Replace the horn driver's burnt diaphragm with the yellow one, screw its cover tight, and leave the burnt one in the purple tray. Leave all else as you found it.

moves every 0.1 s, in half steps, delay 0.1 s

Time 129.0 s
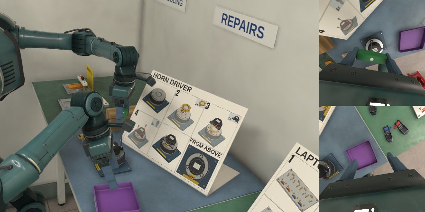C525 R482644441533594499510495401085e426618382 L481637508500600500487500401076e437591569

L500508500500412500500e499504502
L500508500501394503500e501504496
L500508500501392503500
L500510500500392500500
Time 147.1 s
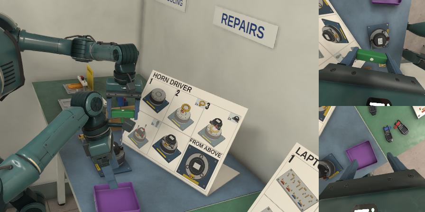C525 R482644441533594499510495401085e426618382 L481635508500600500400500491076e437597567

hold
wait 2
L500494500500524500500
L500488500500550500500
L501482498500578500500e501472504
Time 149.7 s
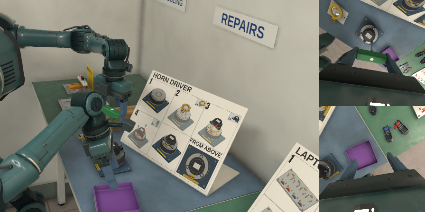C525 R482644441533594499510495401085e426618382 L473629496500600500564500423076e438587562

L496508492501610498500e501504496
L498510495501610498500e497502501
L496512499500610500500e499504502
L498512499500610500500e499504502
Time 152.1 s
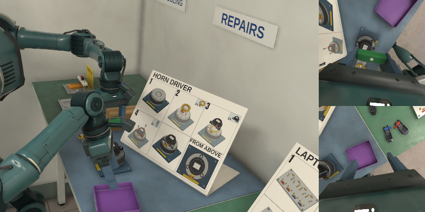C525 R482644441533594499510495401085e426618382 L472637494500600500420501440076e438590561

L500514500499476502500
L500514500499466502500
L500514500499462502500
L500514500500462500500
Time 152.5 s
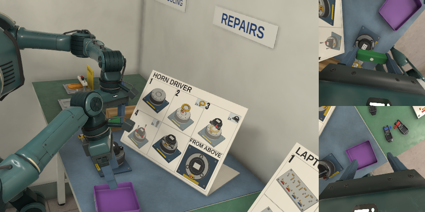C525 R482644441533594499510495401085e426618382 L472637494500600500433500426076e438591561

L500514500500462500500
L500514500499462502500
L500514500499462502500
L500514500499462502500
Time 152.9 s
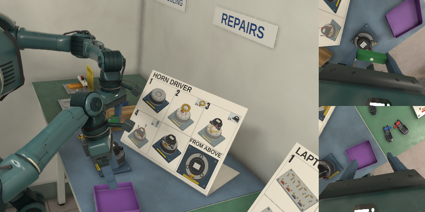C525 R482644441533594499510495401085e426618382 L472637494500600500456500410076e438592561

L500514500500462500500
L500514500499462502500e499504504
L500514500499462502500e499504504
L500514500499462502500e499506502
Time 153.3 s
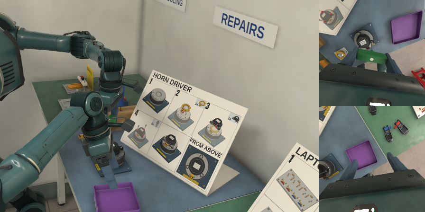C525 R482644441533594499510495401085e426618382 L472637494500600500482500402076e438591561

L500512500499462502500e500508500
L500510500499456502500e499506502
L500508500499432502500
L500508500502406501500
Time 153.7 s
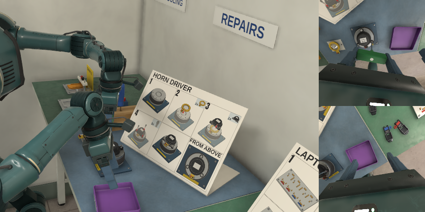C525 R482644441533594499510495401085e426618382 L472637494500600500514500401076e438592561

L501508498501394503500
L500508500499392502500
L500508500499390502500e499506502
L500508500499390502500
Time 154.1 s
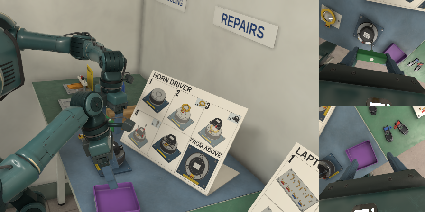C525 R482644441533594499510495401085e426618382 L472637494500600500572500431076e438593561

L500508500499390502500
L500508500499390502500
L500510500499390502500
L500510500499392502500e501506498
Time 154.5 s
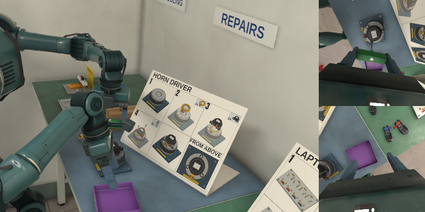C525 R482644441533594499510495401085e426618382 L472637495500600500599500515076e438595560

L500510500499392502500
L500510500499390502500
L500510500500390500500
L500510500500390500500
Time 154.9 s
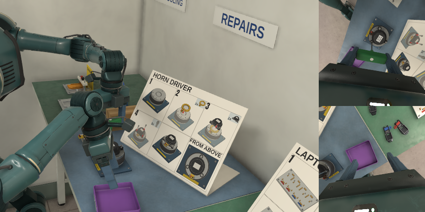C525 R482644441533594499510495401085e426618382 L472637495500600500558500581076e438596560

L500510500497390501500
L500510500497390501500e499510504
L500510500500390500500e499504504
L500510500500392500500e501494504
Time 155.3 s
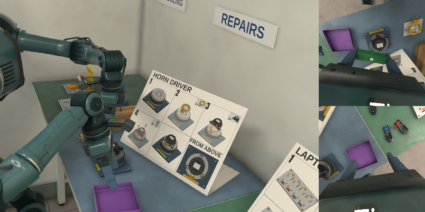C525 R482644441533594499510495401085e426618382 L472637495500600500482500598076e438597560

L500510500499392502500e501494504
L500510500497390501500
L500510500500390500500
L500510500500390500500
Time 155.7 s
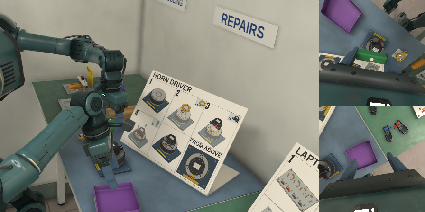C525 R482644441533594499510495401085e426618382 L472637495500600500417500556076e438597560

L500510500500390500500
L500508500500398500500e498512499
L500504500499434502500e500502500
L502498501
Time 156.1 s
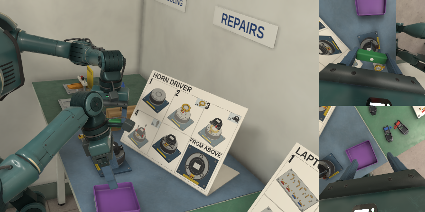C525 R482644441533594499510495401085e426618382 L472637495501600500400501491076e438598560

L500494500
L500492500500506500500
L500494500501544498500
L500498500500584500500
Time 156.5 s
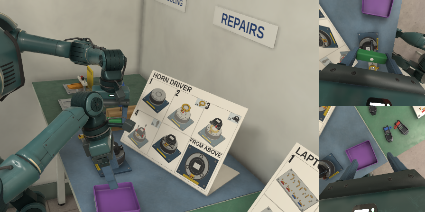C525 R482644441533594499510495401085e426618382 L472636495500600500402500482076e438598560

L500500500500604500500
L502500501500608500500
L502500501498608499500
L500500500498608499500e500490506
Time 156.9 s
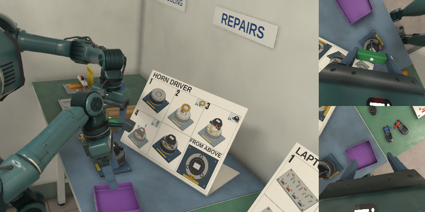C525 R482644441533594499510495401085e426618382 L472636495500600500419500558076e438596560

L500500500500608500500
L500500500500608500500
L500500500500608500500
L502498501500608500500e502486501
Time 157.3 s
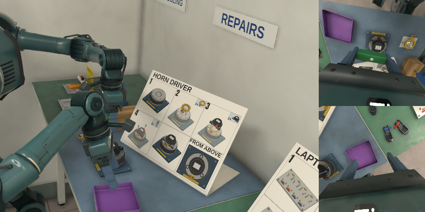C525 R482644441533594499510495401085e425618382 L472636495500600500476500597076e438595561

L500500500500608500500
L500500500500608500500
L500498500501608498500
L501500498501610498500
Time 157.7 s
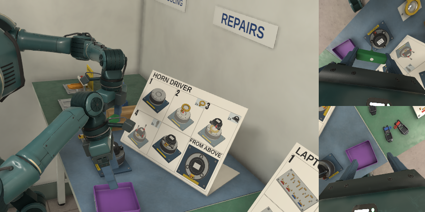C525 R482644441533594499510495401085e426619382 L472636495500600500561500579076e438593561

L501500498500610500500e501488498
L500500500500608500500
L500500500498608499500
L498502499500608500500
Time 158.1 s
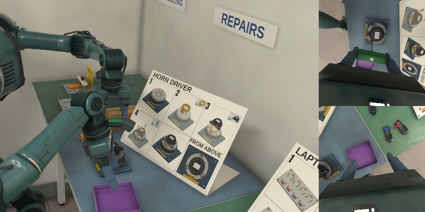C525 R482644441533594499510495401085e426618382 L472636494500600500599500511076e438592561

L498500499500610500500
L498498499500610500500
L500498500500608500500e499494504
L500500500500608500500
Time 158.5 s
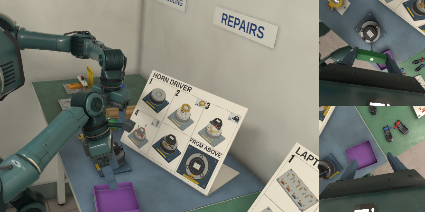C525 R482644441533594499510495401085e426618382 L472636494500600500576500435076e438591561

L500500500500608500500
L500500500498608499500e501490503
L500498500498608499500
L499498502500602500500
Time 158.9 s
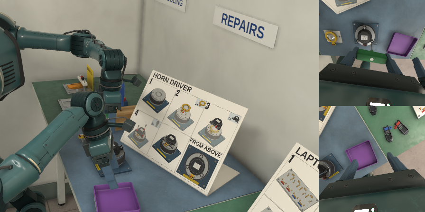C525 R482645441533594499510495401085e426619382 L472636494500600500507500400076e438590561

L499502502500566500500
L500504500
hold
L500502500500500500500
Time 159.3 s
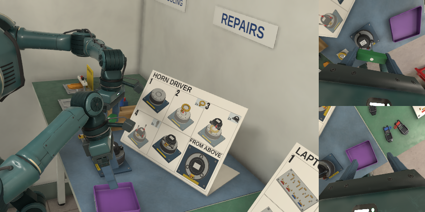C525 R482644441533594499510495401085e426619382 L472636495500600500468500405076e438590561

hold
L498500499
hold
L500502500
L500504500
L500504500
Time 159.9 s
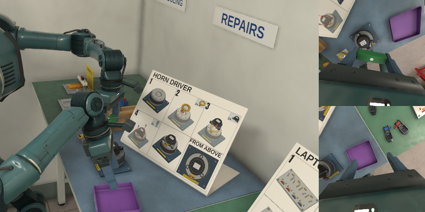C525 R482644441533594499510495401085e426619382 L472637494500600500468500405076e438590561

hold
hold
L498506499500494500500
L500508500500482500500
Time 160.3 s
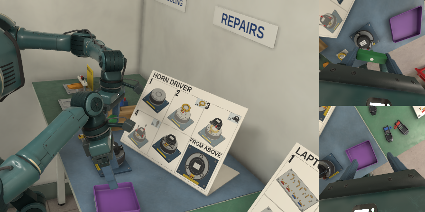C525 R482644441533594499510495401085e426619382 L472637494500600500470500405076e438590561

L500508500500446500500
L500508500499412502500
L500508500501396503500
L500508500501392503500e499506497
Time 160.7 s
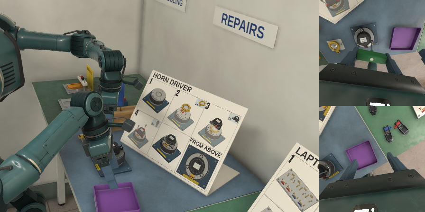C525 R482644441533594499510495401085e426619382 L472637494500600500514500401076e438591561

Re498496499 L500508500499390502500e498502499
L500508500499390502500e499506502
L500508500499392502500e500510500
L500508500501392503500e499510497
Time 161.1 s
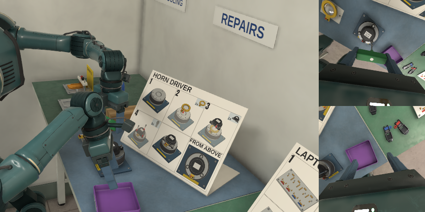C525 R482644441533594499510495401085e426618382 L472637494500600500586500449076e438592561

Re502500501 L500510500501392503500e499508497
L500510500499390502500e500510500
L500510500499390502500e499510502
L500510500499390502500
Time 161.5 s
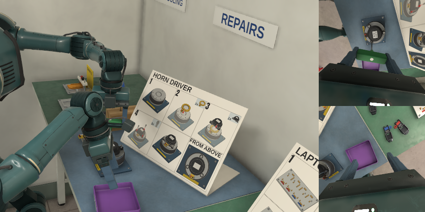C525 R482644441533594499510495401085e426618382 L472637495500600500596500526076e438593561

L500510500499392502500
L500510500499390502500
L500510500499390502500
L500510500500390500500e499506502
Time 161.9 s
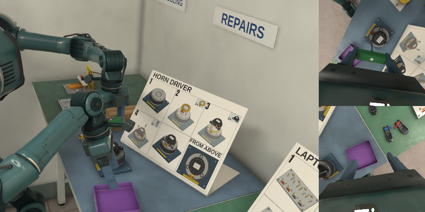C525 R482644441533594499510495401085e426618382 L472637495500600500548500587076e438595561

L500510500500392500500
L500510500499392502500
L500510500499390502500
L500510500500390500500
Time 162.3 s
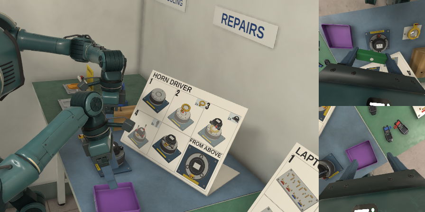C525 R482644441533594499510495401085e426618382 L472637495500600500471500596076e438596560

L500510500500392500500
L500510500500392500500e497514503
L500510500500390500500e497512503
L500510500500390500500e497514501
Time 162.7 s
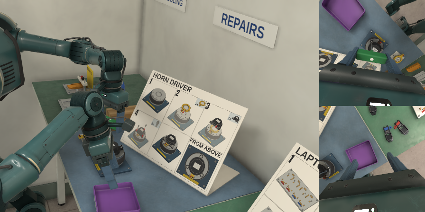C525 R482644441533594499510495401085e426618382 L472637495500600500411500546076e438598560

L500510500500390500500e497514501
L500508500500398500500
L502504501499436502500
L502498501
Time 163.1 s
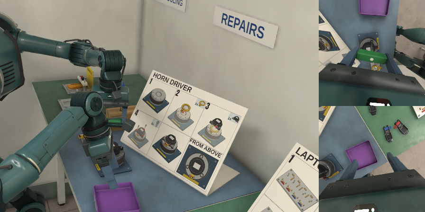C525 R482644441533594499510495401085e426618382 L472637495500600500402500482076e438600559

L500494500500496500500
L500492500501506498500
L500494500500544500500
L500498500500584500500e504468508
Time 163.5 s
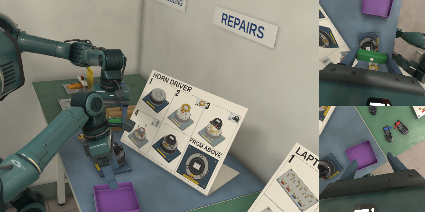C525 R482644441533594499510495401085e426618382 L472636495500600500400500493076e438599559

L500500500500604500500
L501498503498608499500
L502500501498608499500e500490506
L502500501500608500500
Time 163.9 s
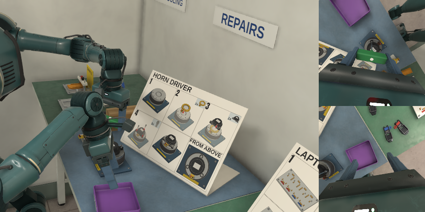C525 R482644441533594499510495401085e426618382 L472636495500600500418500558076e438595561

L500500500500608500500
L500500500500608500500
L500500500500608500500
L500500500500608500500e500492500
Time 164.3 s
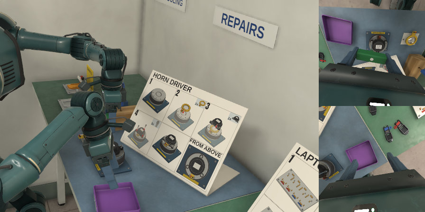C525 R482644441533594499510495401085e426618382 L472636495500600500495500600076e438593561

Re501504503 L501500498500610500500
L501498498500610500500
L501500498500608500500e499492502
L500498500498608499500
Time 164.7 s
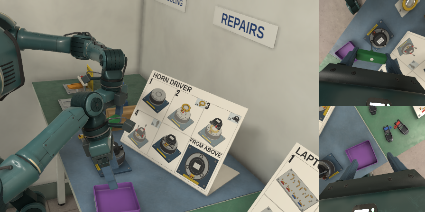C525 R482644441533594499510495401085e426618382 L472636494499600500561500579076e438593561

L500500500498608499500
L500500500500608500500
L500500500501608498500
L498500499501608498500e501488503
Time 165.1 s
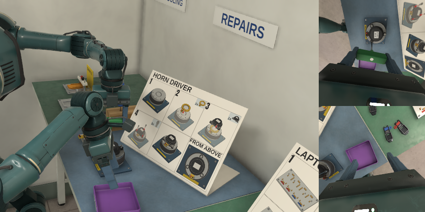C525 R482644441533594499510495401085e426618382 L472636494500600500600500501076e438591561

Re502500501 L498500499500608500500
L500498500500610500500
L500498500500610500500
L500502500500608500500
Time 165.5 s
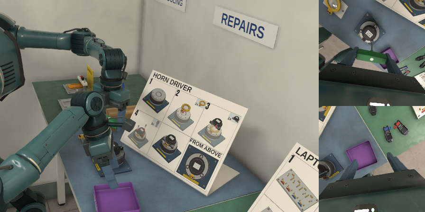C525 R482644441533594499510495401085e426618382 L472636494500600500570500428076e438589561

L500500500498608499500
L500500500498608499500
L499500502500608500500
L498500499500602500500
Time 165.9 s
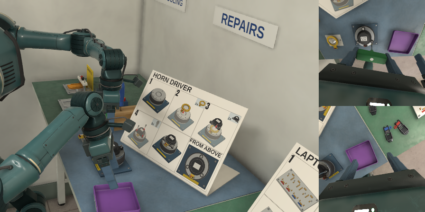C525 R482644441533594499510495401085e426618382 L472636494500600500507500400076e438590561

L498502499500564500500
L500502500500524500500
L500504500
L500506500
